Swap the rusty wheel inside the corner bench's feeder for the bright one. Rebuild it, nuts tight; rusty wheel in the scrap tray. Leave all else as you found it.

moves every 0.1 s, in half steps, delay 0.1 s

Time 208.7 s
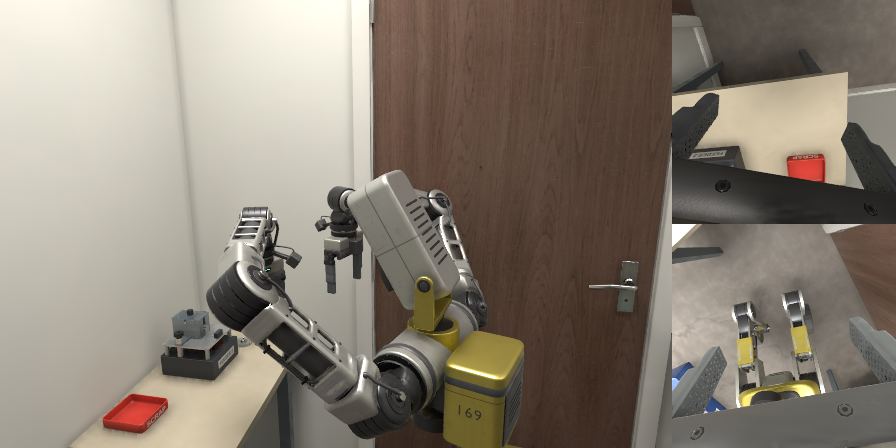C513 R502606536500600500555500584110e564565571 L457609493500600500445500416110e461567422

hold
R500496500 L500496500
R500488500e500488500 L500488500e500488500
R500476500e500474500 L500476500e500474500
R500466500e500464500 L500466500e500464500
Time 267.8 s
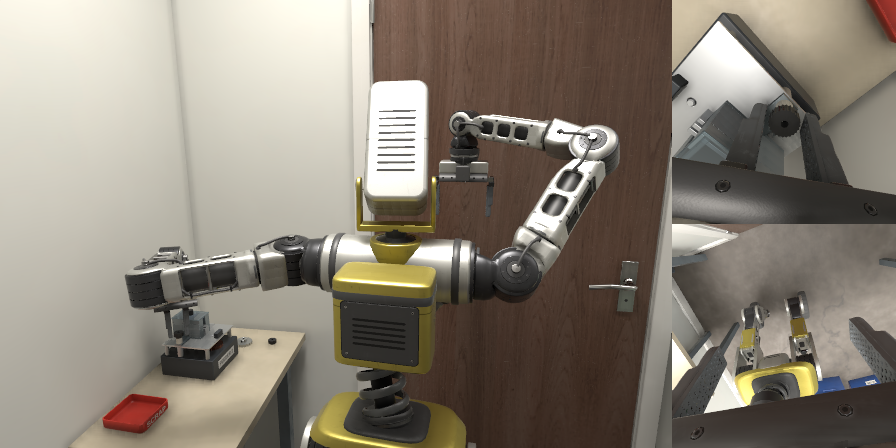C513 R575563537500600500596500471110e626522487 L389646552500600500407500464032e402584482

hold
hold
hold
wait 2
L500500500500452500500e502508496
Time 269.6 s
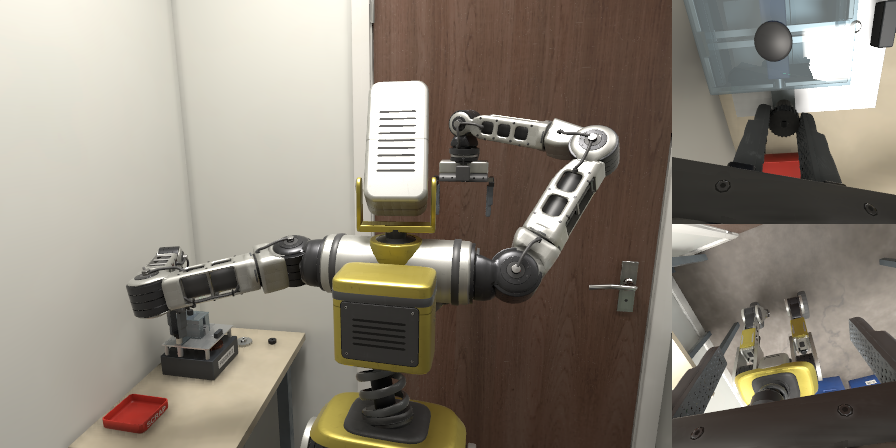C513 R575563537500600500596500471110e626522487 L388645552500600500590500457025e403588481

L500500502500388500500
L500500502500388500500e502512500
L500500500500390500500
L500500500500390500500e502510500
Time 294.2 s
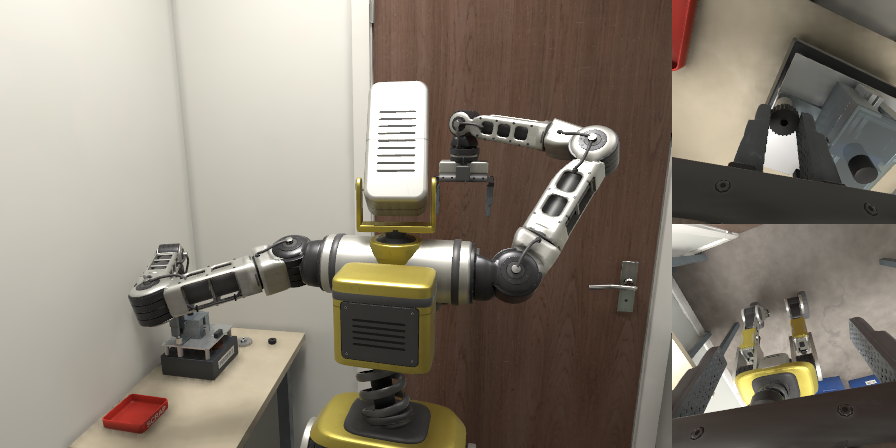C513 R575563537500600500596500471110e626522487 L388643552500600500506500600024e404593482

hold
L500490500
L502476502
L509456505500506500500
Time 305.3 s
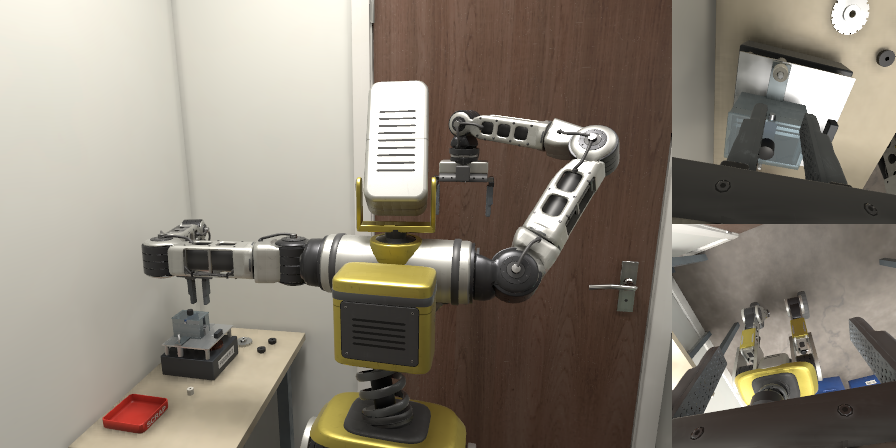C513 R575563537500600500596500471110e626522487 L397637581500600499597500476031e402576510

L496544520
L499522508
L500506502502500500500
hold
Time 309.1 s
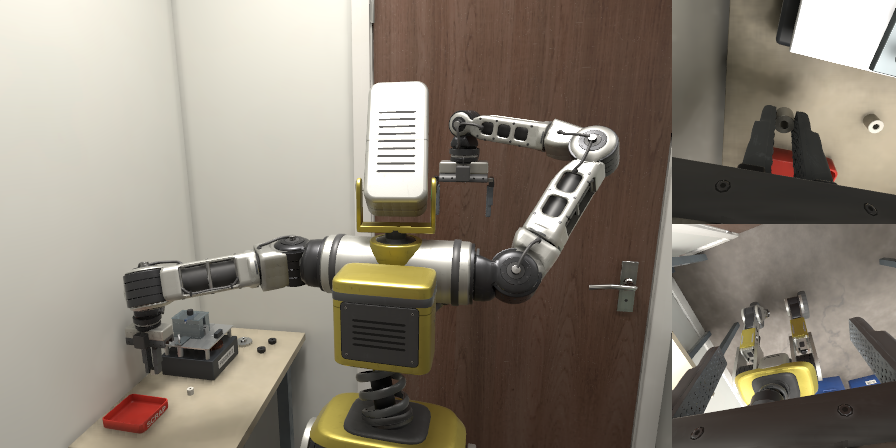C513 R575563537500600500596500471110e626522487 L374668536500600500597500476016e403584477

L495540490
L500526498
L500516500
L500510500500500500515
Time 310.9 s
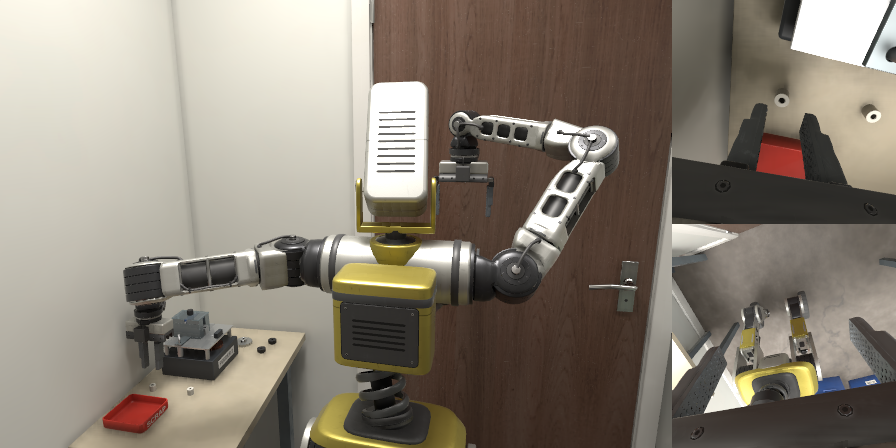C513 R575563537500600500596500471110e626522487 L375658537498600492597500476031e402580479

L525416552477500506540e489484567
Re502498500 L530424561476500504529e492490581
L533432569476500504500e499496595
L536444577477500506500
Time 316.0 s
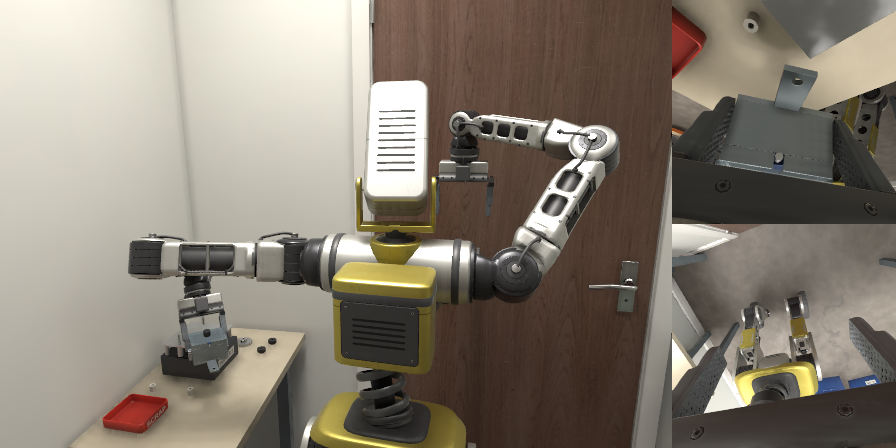C513 R575563537500600500596500471110e626522487 L415648530524586456588499547084e401572488

L525562449493466495500e503506472
L520566460493468495500
L517568468494468497500
L512560479494474497500
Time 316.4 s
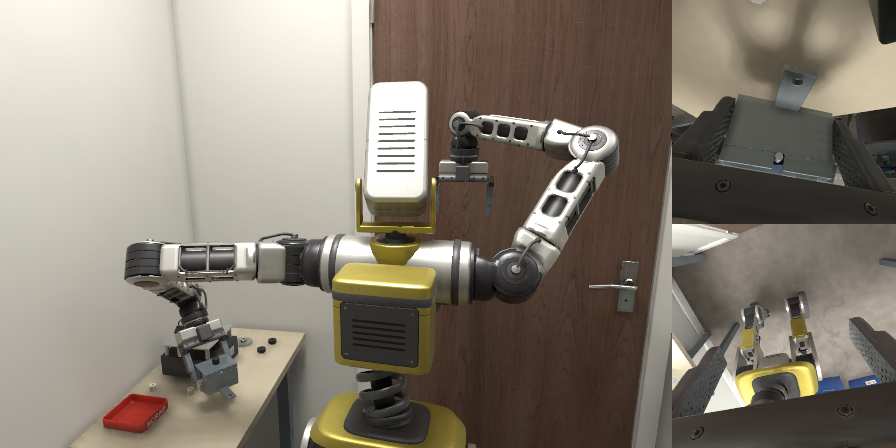C513 R575563537500600500596500471110e626522487 L420663520538584460574499568084e401573485

L507550487494480497500
L504536496
L502524500e497512510
L500514502500500500500
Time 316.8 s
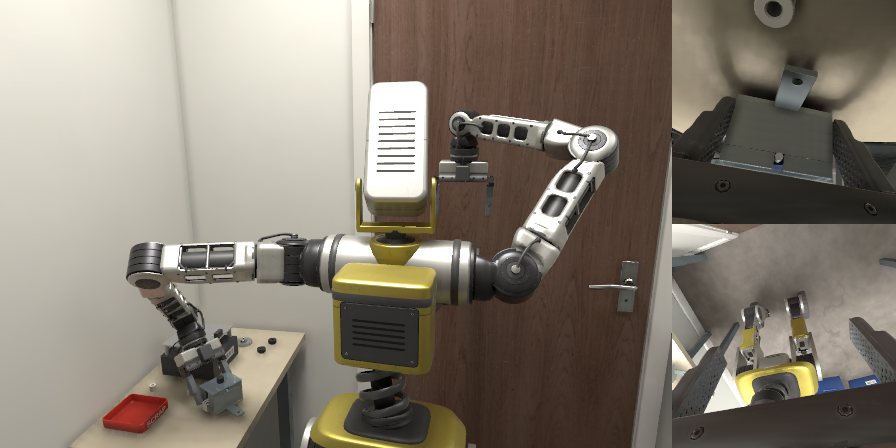C513 R575563537500600500596500471110e626522487 L421672519543582462567500574084e401575488

L500510500500498500516
hold
hold
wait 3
L496494502
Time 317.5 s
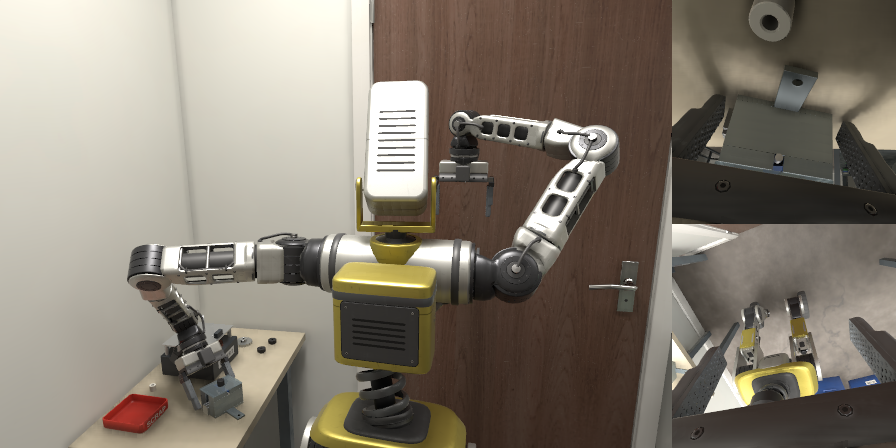C513 R575563537500600500596500471110e626522487 L421673519543582462567500575100e401577489

L493488507
L489480509
L485472512
L483470514
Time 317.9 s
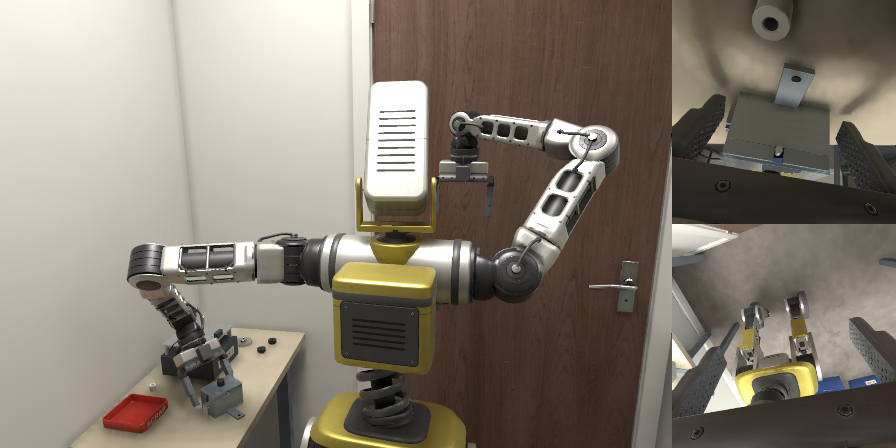C513 R575563537500600500596500471110e626522487 L419670520543582462567500575100e401575488

L485468516502502500500
L491460513510512501500
L495452511520522502500e508492455
L497448514524528502500
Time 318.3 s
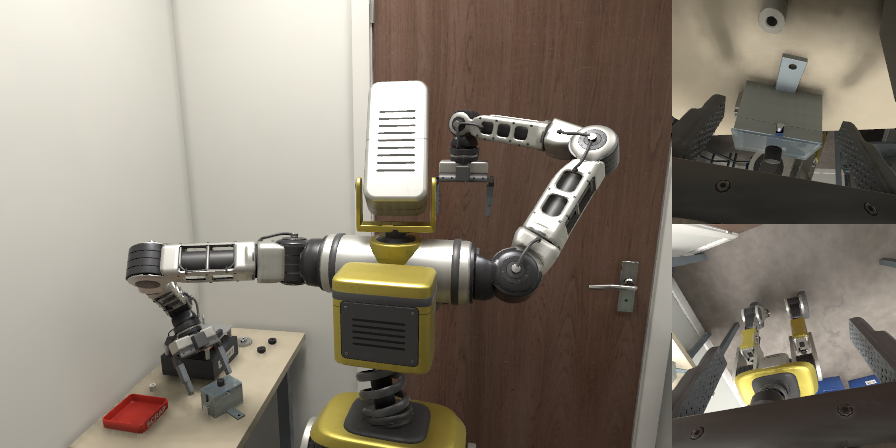C513 R575563537500600500596500471110e626522487 L416663523541583463569497572100e401574486

L498446518524528502460
L496448522522528504460
L495452529522530504460
L498456536520530504463
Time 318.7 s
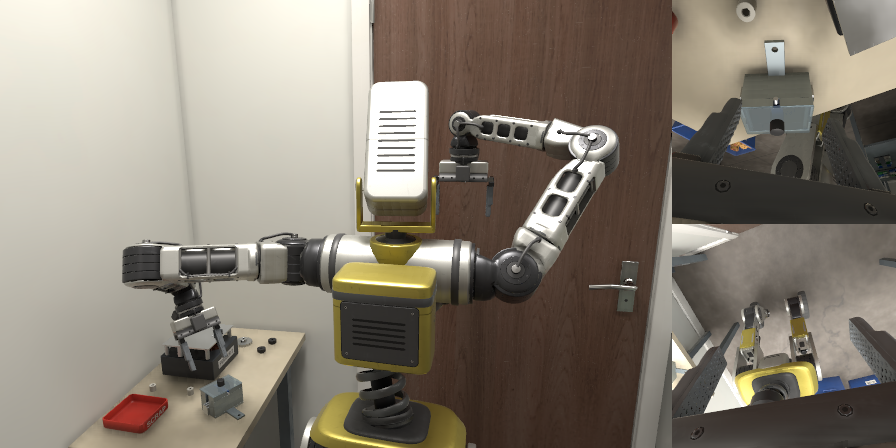C513 R575563537500600500596500471110e626522487 L415650528531591473585486551060e403571476

L496460543521530506500e500506498
L497466547519530506500e497510508
L497472551519530506500
L498480557519532508500
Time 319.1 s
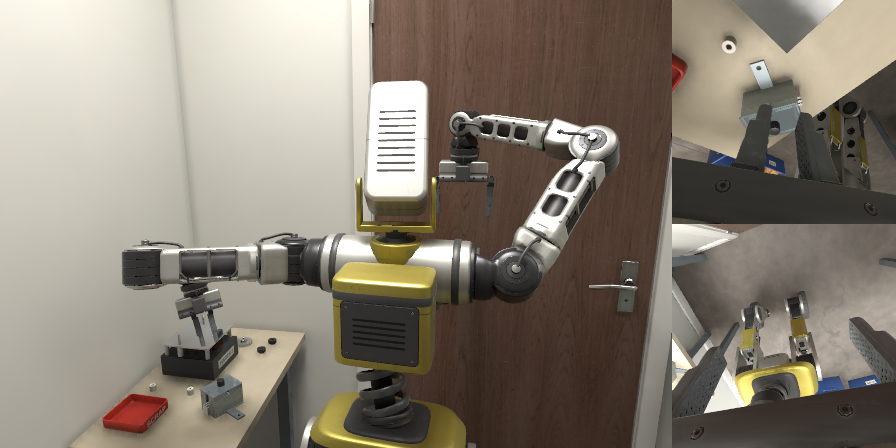C513 R575563537500600500596500471110e626522487 L415642537522596481595484528023e403572478

L496486559519532510500
L496494561517532508500
L494500561515532509500
L494508561515532511500e494510539
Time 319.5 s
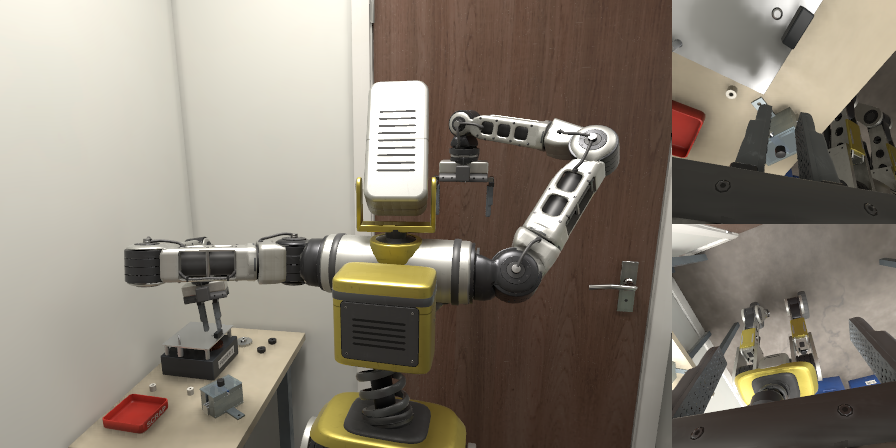C513 R575563537500600500596500471110e626522487 L414639548513599489599488505023e402573484

L496514557515530513500e495512535
L497520547513528511500
L497522534509524509500
L498514520507512505500
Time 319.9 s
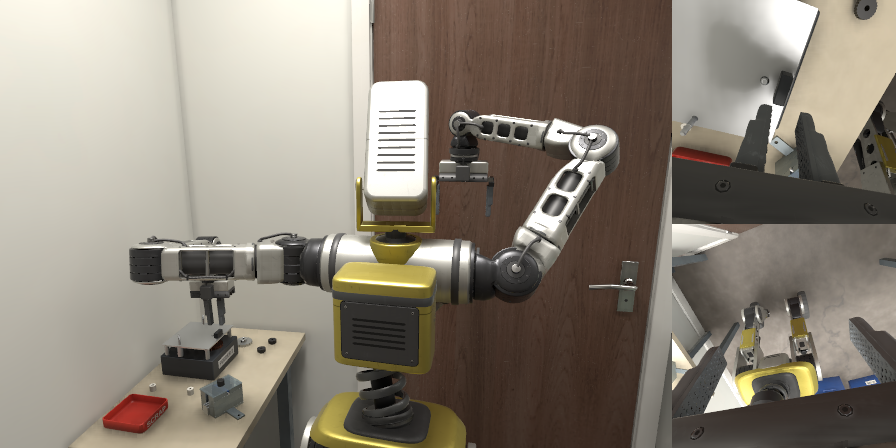C513 R575563537500600500596500471110e626522487 L413643561502600498598498479023e400574493

hold
L500500498500500500500
hold
L500504500
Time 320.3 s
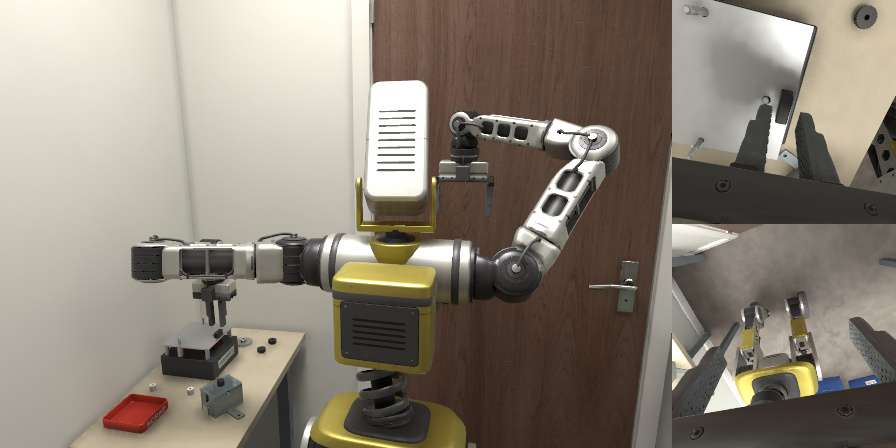C513 R575563537500600500596500471110e626522487 L413644563500600500597500476023e400574493

L500520500
L500536498
L500534498
L500524498
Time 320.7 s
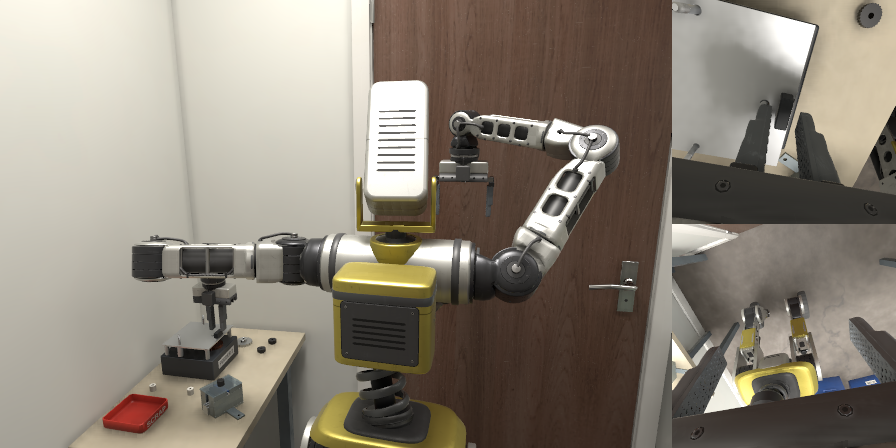C513 R575563537500600500596500471110e626522487 L413649563501600500597499476023e400574495

L500512500500500502500
hold
hold
L500498500500500500477
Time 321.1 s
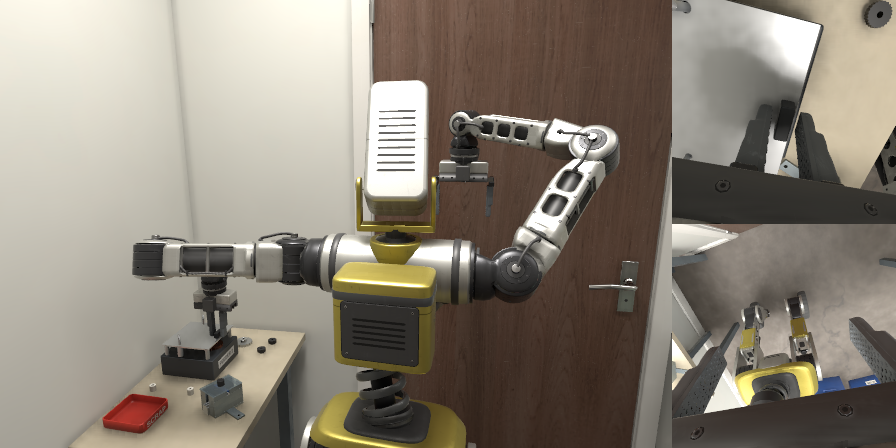C513 R575563537500600500596500471110e626522487 L413651563500600500597500476023e400574495

hold
hold
hold
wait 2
L500492500
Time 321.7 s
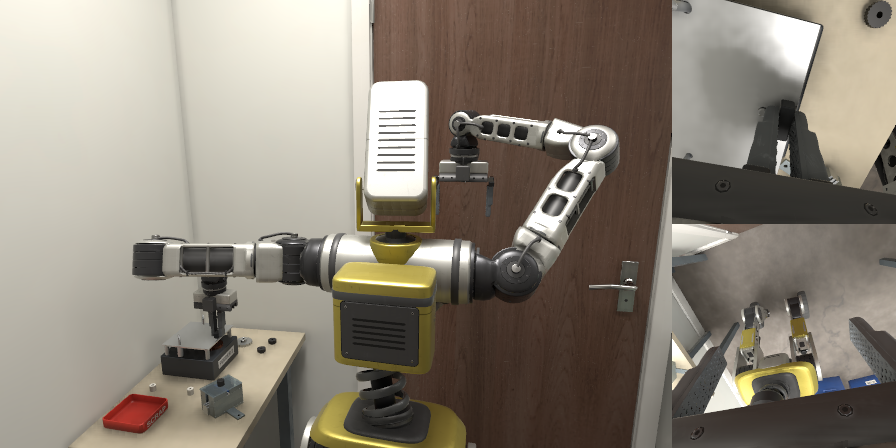C513 R575563537500600500596500471110e626522487 L413651563500600500597500476012e400574495

L500484500
L500472500
L500462500
L500458500
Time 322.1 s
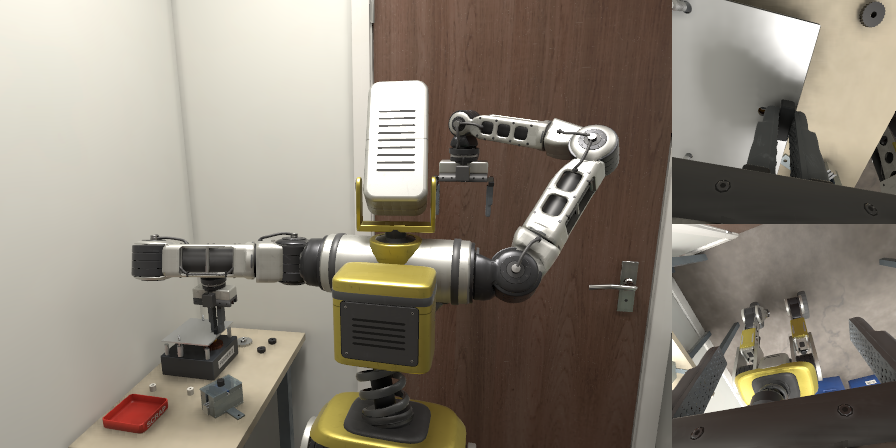C513 R575563537500600500596500471110e626522487 L413647563500600500597500476012e400574494

L504460498e501504490
L525466489e501504488
L550472479e501504488
L571478471500498500500
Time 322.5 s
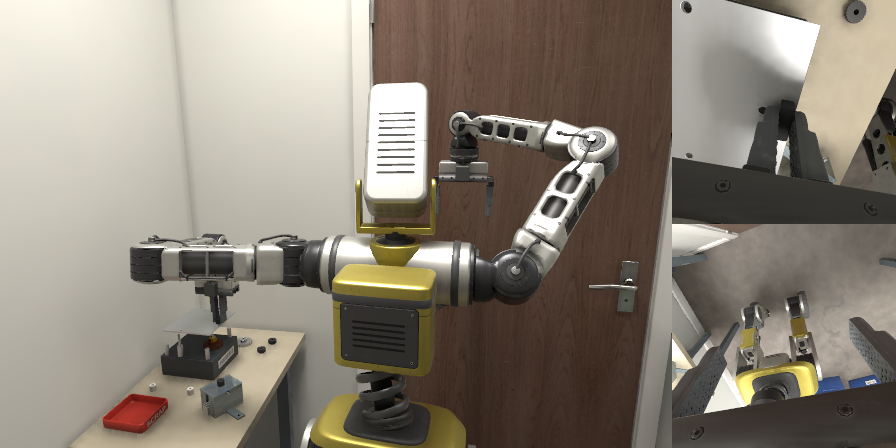C513 R575563537500600500596500471110e626523487 L417639561500600500597500476012e401574492

L583488466
L589504463
L587518463500498500500e499502510
L579538466e498502520
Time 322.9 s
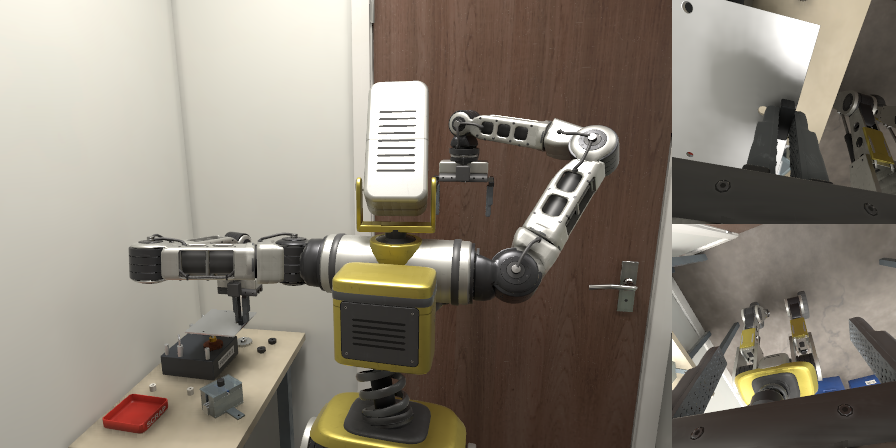C513 R575563537500600500596500471110e626522487 L437639552500600500597500477012e401574491

L570556473e497500534
L556572476e498502544
L544580482500498500500e501506554
L531584487e502510556
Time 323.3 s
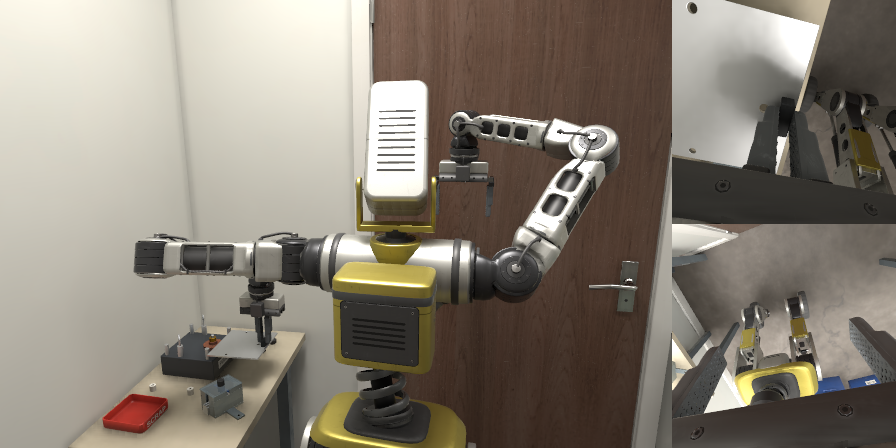C513 R575563537500600500596500471110e626522487 L449652548500600500597500478012e400574498

L521582492
L512568495
L506552495
L502536498
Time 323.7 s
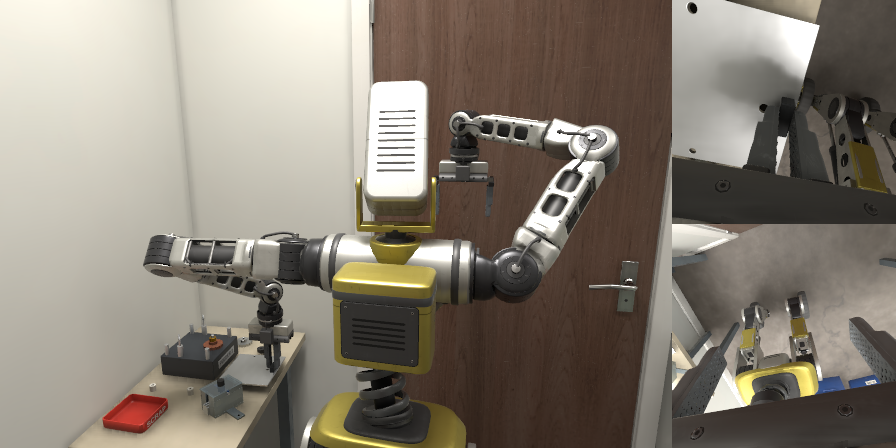C513 R575563537500600500596500471110e626522487 L453669546501600499598499478012e402576510

L500524500
L500514500500498502500
L500512500500498500511
hold
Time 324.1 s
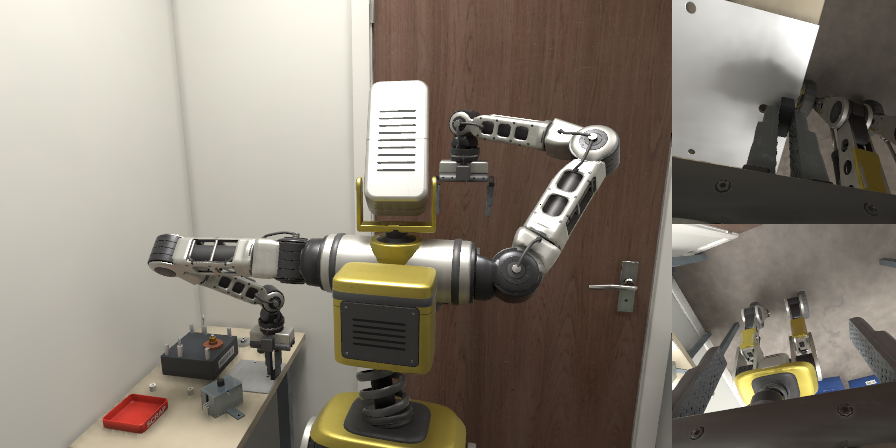C513 R575563537500600500596500471110e626522487 L453673546500600500598500479017e403577514

hold
hold
hold
hold
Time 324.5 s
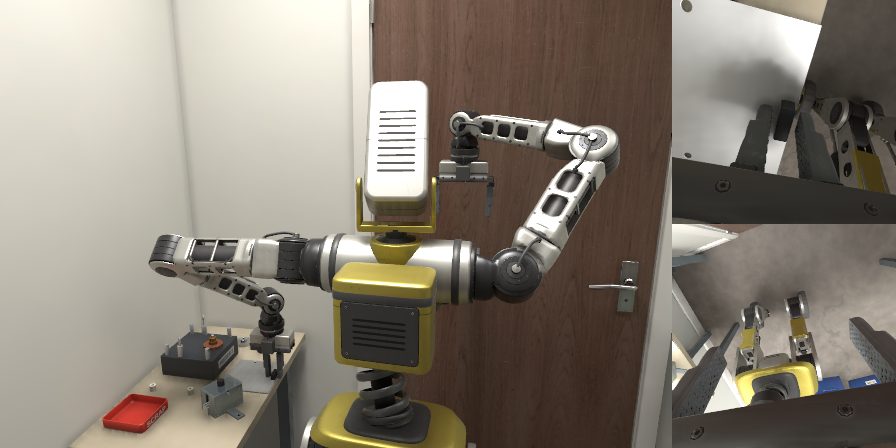C513 R575563537500600500596500471110e626522487 L453674546500600500598500479023e403578515

L500494500
L500486500
L500476500
L496468502
L477466510
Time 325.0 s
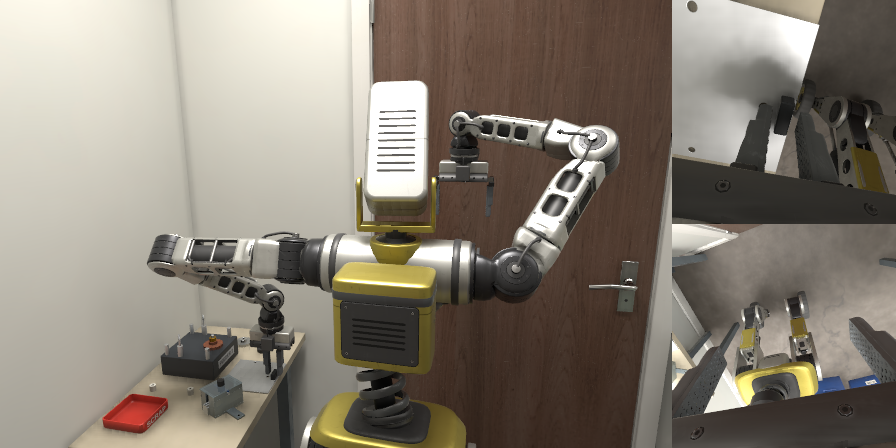C513 R575563537500600500596500471110e626522487 L453671546500600500598500479023e402577513

L452466519500502500500
L432462527
L425456532500502500509e494492440
L421454532500502500500
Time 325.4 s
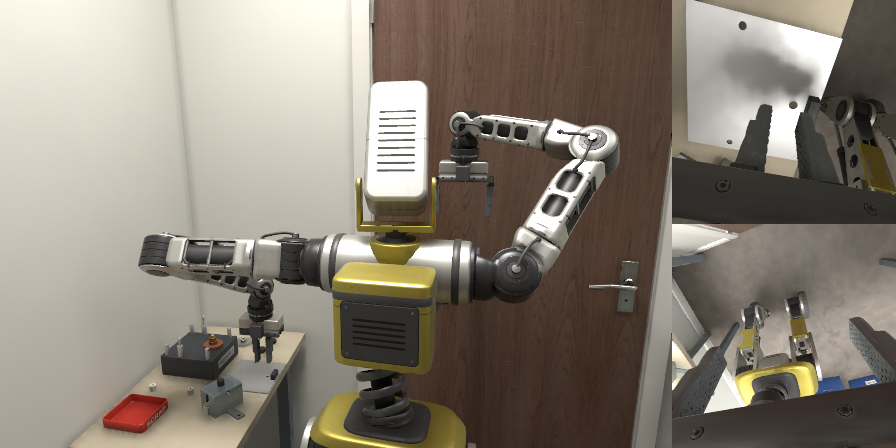C513 R575563537500600500596500471110e626522487 L444663550500600500598500478023e401574503

L419454532500502500500
L417458532
L417462534500502500500
L419470532e499506494
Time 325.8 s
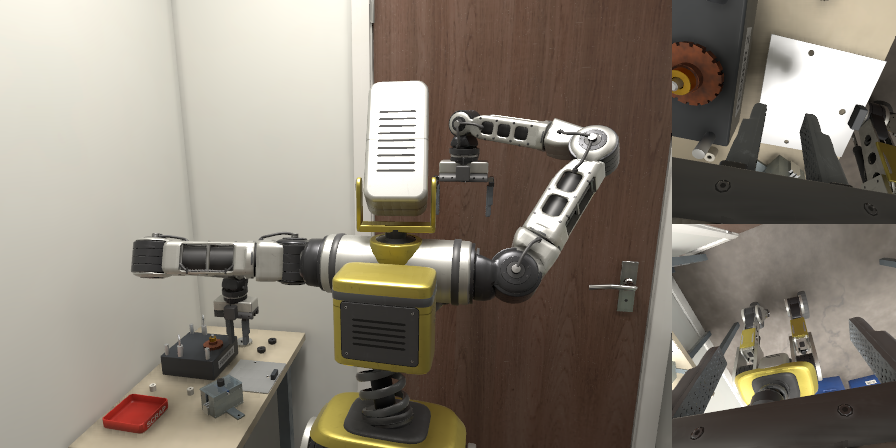C513 R575563537500600500596500471110e626522487 L424652558500600500597500477032e401572494

L427480529500502500500
L444490524
L461498516500502502500
L481500508
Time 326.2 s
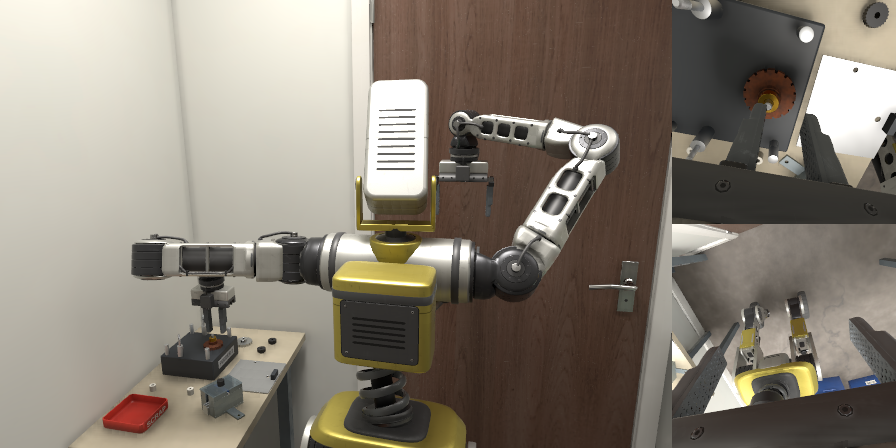C513 R575563537500600500596500471110e626521487 L410648564501600500597499476032e400573495

hold
hold
hold
L500520500
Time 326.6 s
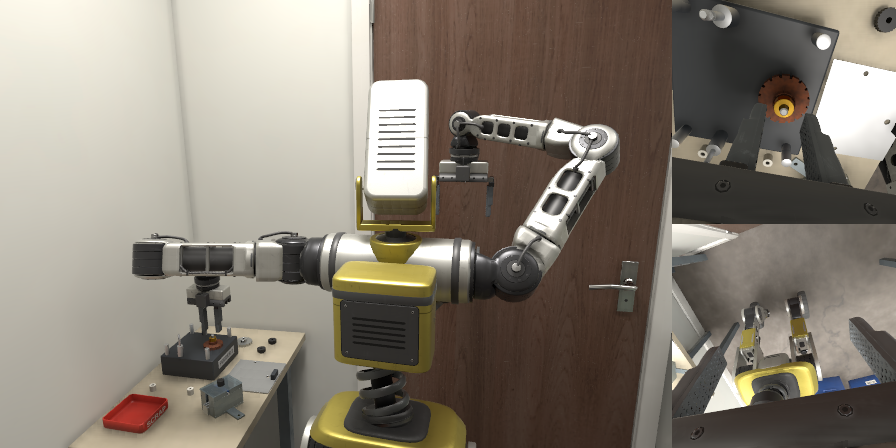C513 R575563537500600500596500471110e626521487 L408648564500600500597500475032e400573495

L500536500
L500534500
L500522500
L500512500
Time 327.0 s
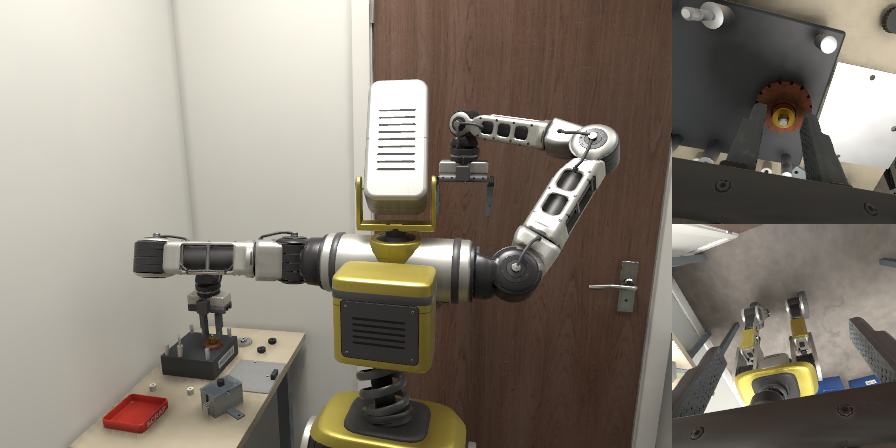C513 R575563537500600500596500471110e626521487 L408654564500600500597500475032e400573497

hold
hold
L500500500500500500468
hold
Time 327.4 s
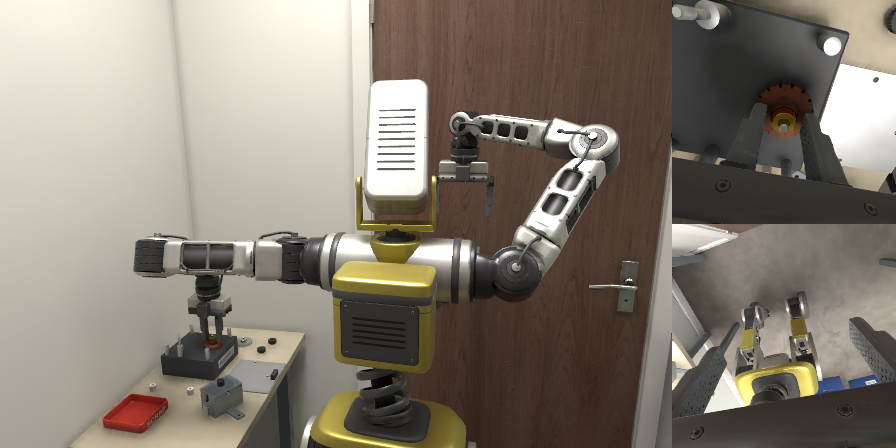C513 R575563537500600500596500471110e626521487 L408656564500600500597500476031e400573498

hold
hold
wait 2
L500492500
L500482500
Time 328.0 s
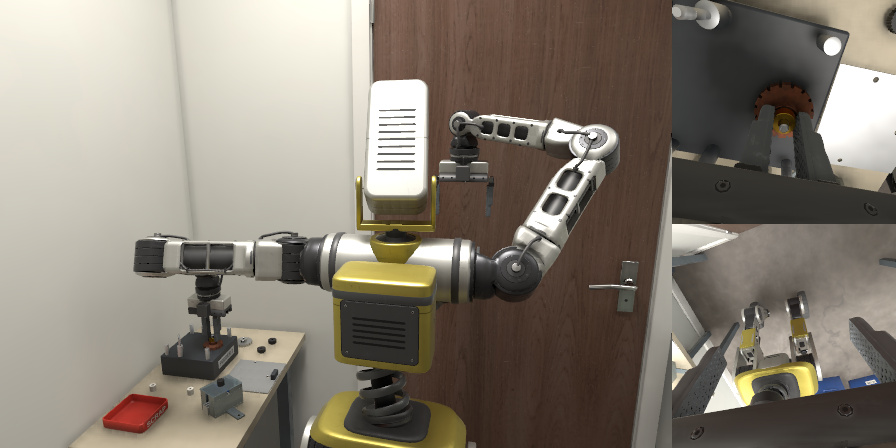C513 R575563537500600500596500471110e626521487 L408655564500600500597500476019e400573497

L500470500
L496466500
L476474504e500508496
L453490511
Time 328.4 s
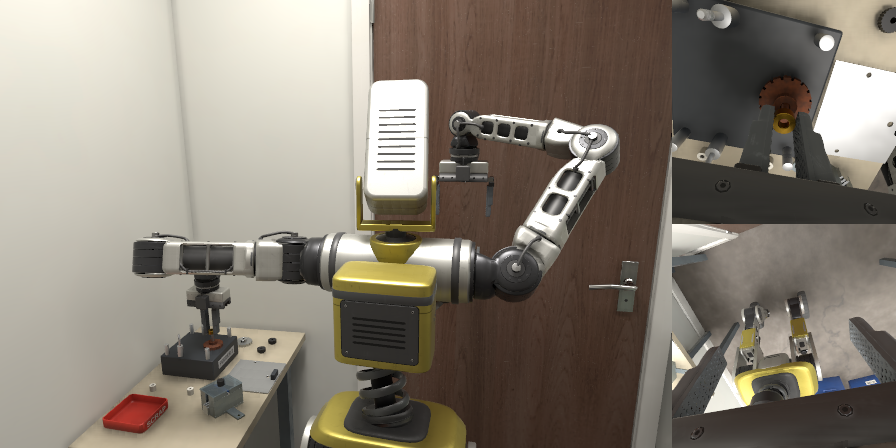C513 R575563537500600500596500471110e626521487 L406649565500600500597500476019e400573495

L439518516
L435540516
L445542513
L459532510
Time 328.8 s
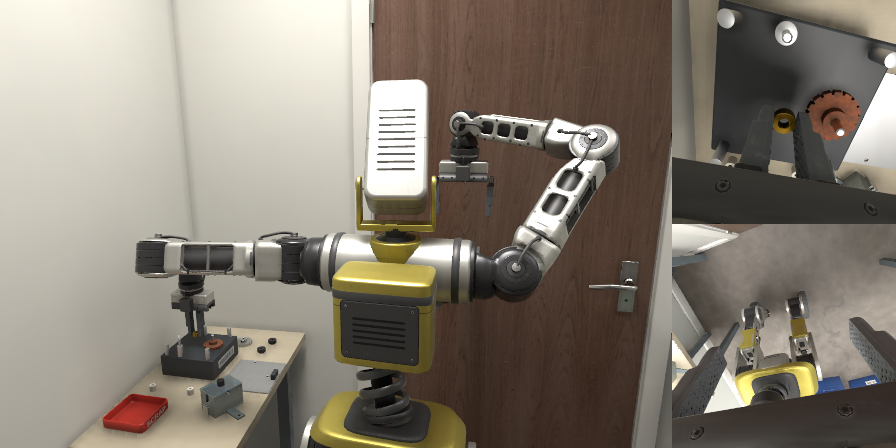C513 R575563537500600500596500471110e626521487 L393655568501600500597499476019e400575501

L479526506
L492522501
L500516500
L500510500500500500513
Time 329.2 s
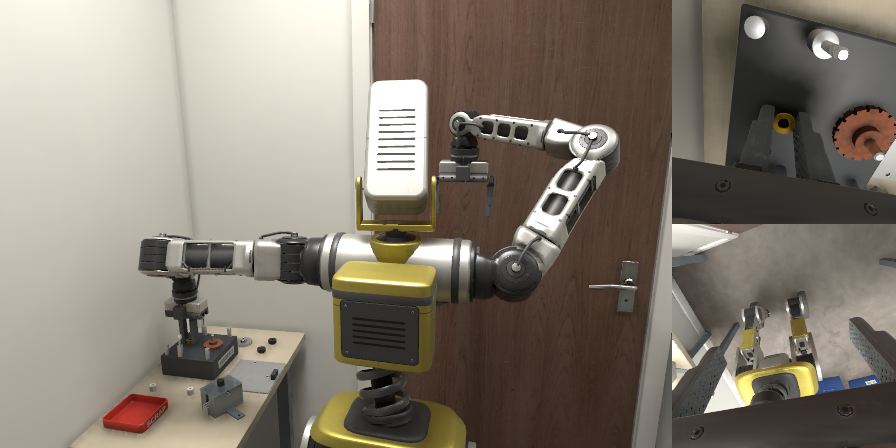C513 R575563537500600500596500471110e626521487 L390660569500600500597500476019e401575504

L500506500
hold
hold
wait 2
L500492500
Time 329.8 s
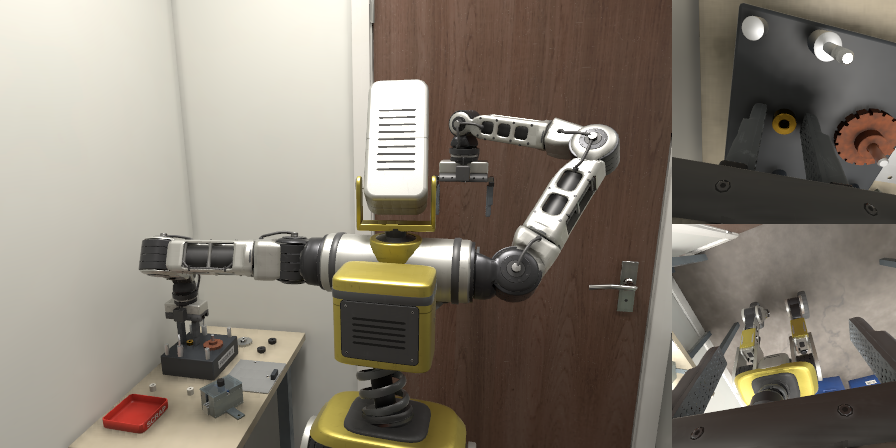C513 R575563537500600500596500471110e626521487 L390661569500600500597500476032e401575504

L500484500
L500476500
L504468500
L523460494e498504476
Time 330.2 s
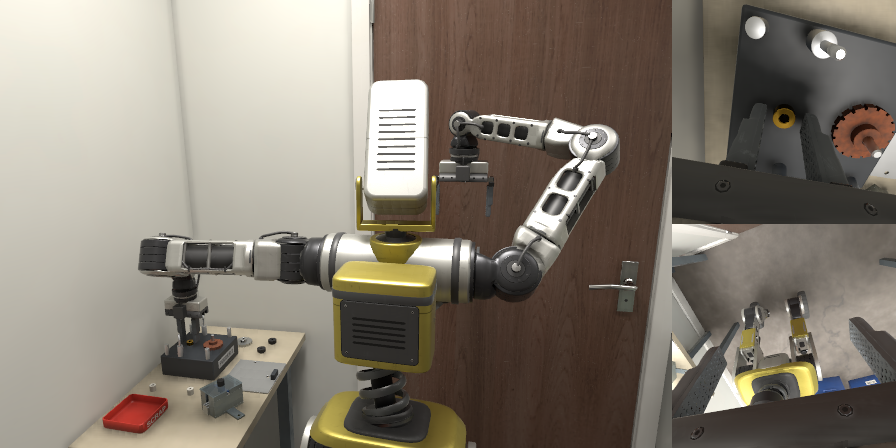C513 R575563537500600500596500471110e626521487 L390657569500600500597500476032e401574502

L545456489500500500506
L563464484
L572480481
L559502486
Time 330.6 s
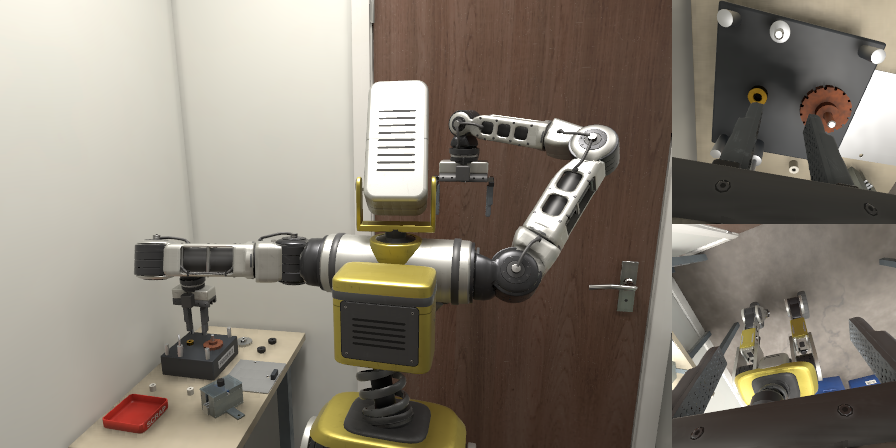C513 R575563537500600500596500471110e626522487 L401649566500600500597500475038e400574496

L537516490
L518514496
L506504499
hold
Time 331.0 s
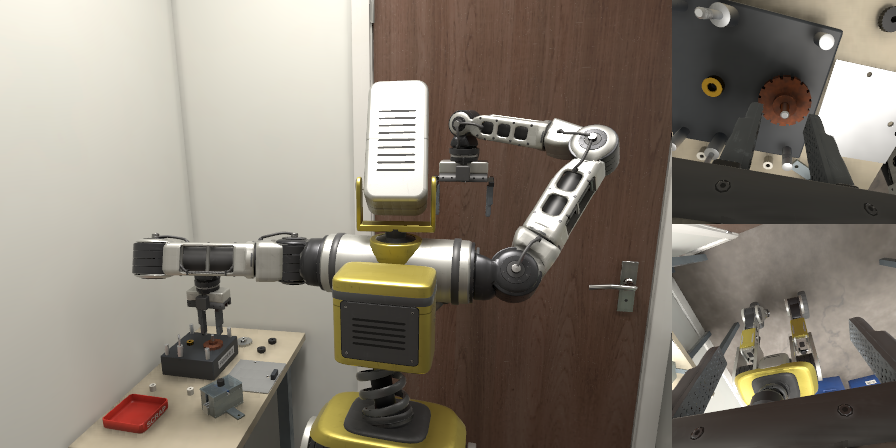C513 R575563537500600500596500471110e626522487 L408650564500600500597500476038e400573496

hold
L498520500
L498538500500498500500
L500536500
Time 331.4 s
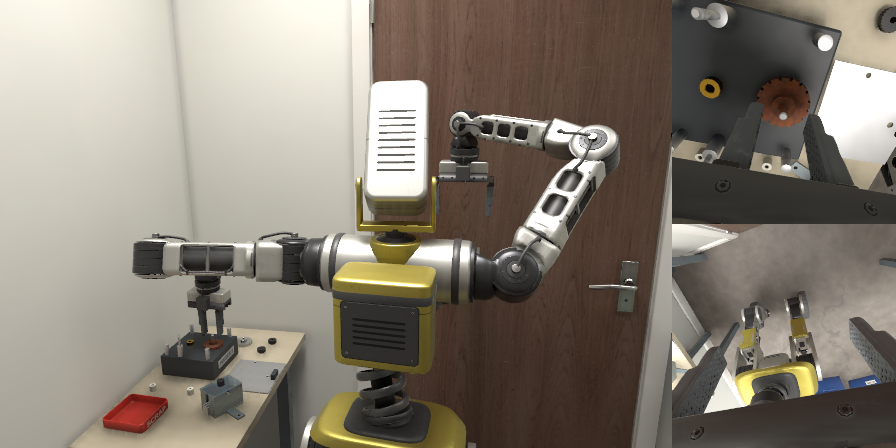C513 R575563537500600500596500471110e626522487 L408652564500600500597500476038e400573496

L500524502
hold
L500502500
L500500498500500500462
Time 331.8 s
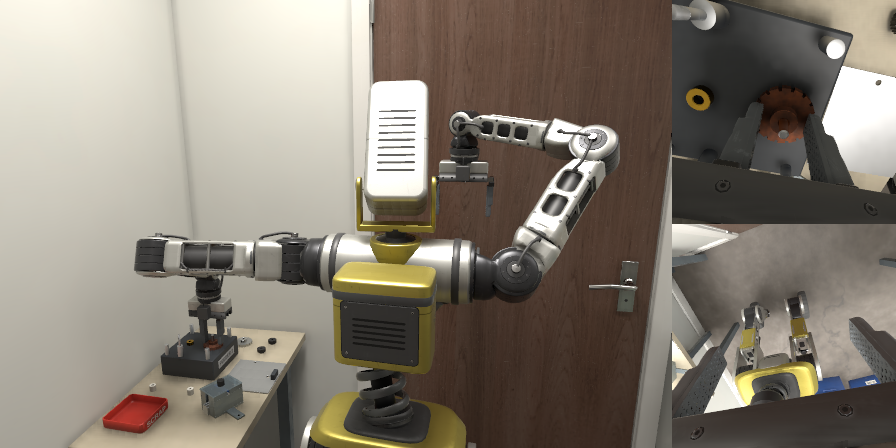C513 R575563537500600500596500471110e626522487 L408658564500600500597500476038e400574499

hold
hold
hold
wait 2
L500492500
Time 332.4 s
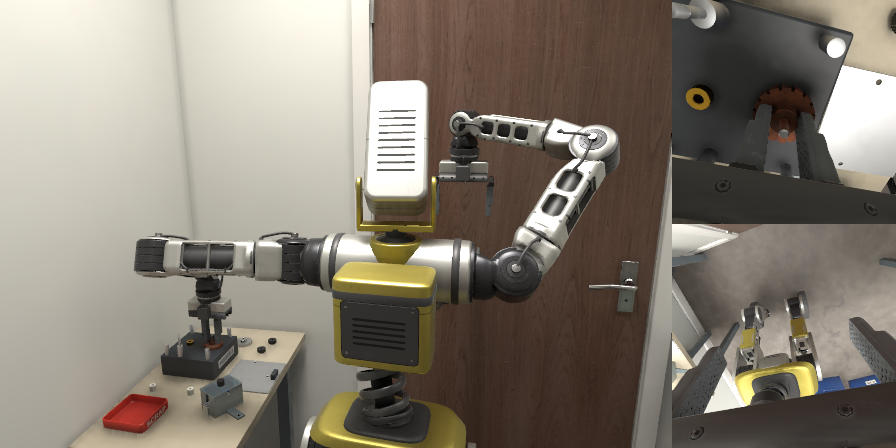C513 R575563537500600500596500471110e626522487 L408658564500600500597500476023e400574498

L500482500
L500470500
L500462500e501502486
L500460500e499508486
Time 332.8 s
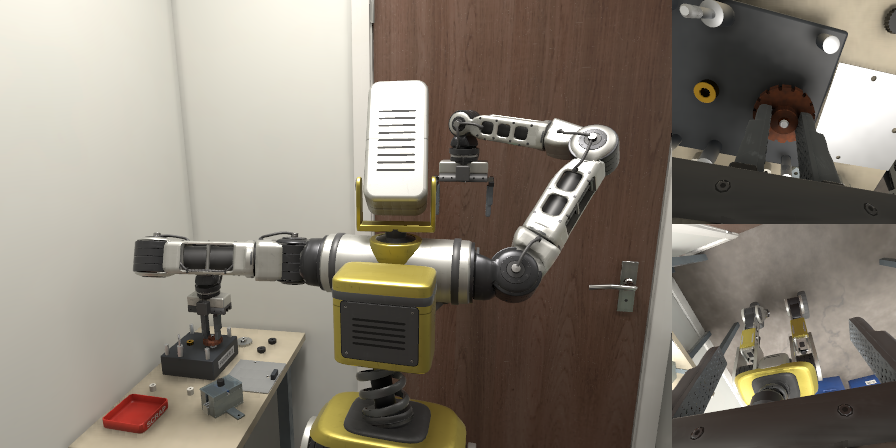C513 R575563537500600500596500471110e626522487 L408652564500600500597500476023e400573496

L498462496e501504486
L485474473500494500500
L470490443500486500500
L458504424500480500500
